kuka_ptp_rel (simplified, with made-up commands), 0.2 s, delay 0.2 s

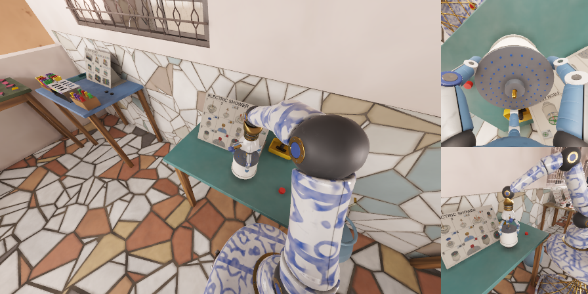R joints -29 23 -3 102 1 54 10, 467 202 956, 2 0 -100, 96 28 2, 115, tips 0 -67 147, 57 32 147, -56 31 147. Torso joints 506. Base. Camera 14 177 1528, 63 22 -75, 33 -94 0

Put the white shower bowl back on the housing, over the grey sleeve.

GRIP(118.7)
SET_thumb({thumb_x 0.5, thumb_y -4.4, thumb_z -0.5})
SET_index({index_x 3.2, index_y 1.8, index_z -0.6})
SET_middle({middle_x -3.7, middle_y 2.3, middle_z -0.6})
